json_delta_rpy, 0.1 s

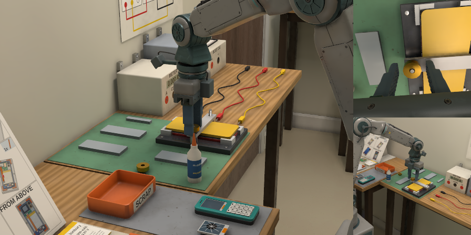R 512 -62 54, 0 0 -100, 16 -99 0, 42. Base. Camera -79 926 539, 50 -78 -37, -85 -53 -2

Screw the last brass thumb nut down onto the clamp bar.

{"arm": {"position": {"x": -0.3, "y": 0.4, "z": 8.0}}}
